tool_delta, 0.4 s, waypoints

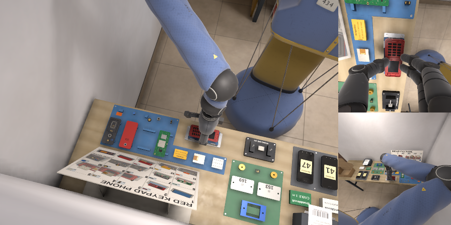R 117 953 315, 1 100 0, 25 0 97, 26, tips 0 -25 177, 15 24 178, -15 24 178. Base. Camera 1012, -2 92 38, 100 3 0

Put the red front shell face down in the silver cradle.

R498498509500501500485t500509497i500494498m500494498 B500500500
